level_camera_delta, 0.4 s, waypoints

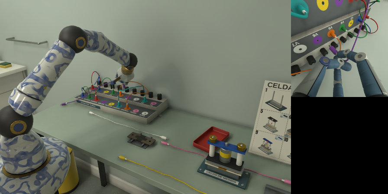R -144 468 1256, -23 66 71, -19 -75 64, 8, tips 0 21 117, 7 -2 141, -8 -3 141. Base. Camera 626, -2 41 91, 100 5 0

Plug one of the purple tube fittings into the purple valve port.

R518519506500500499501t500500500i485498491m515500492 B500500500
